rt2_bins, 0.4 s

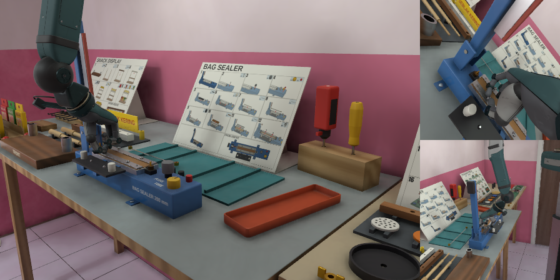R 376 -251 870, -1 -7 -100, 81 -58 3, 0, tips 12 38 106, 24 53 108, 7 44 70. Base. Camera -499 -458 1138, 96 -5 -26, -6 -100 -1

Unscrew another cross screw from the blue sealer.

0 128 128 128 128 128 128 249 132 125 128 124 132 128 128 128 128 128 128 128
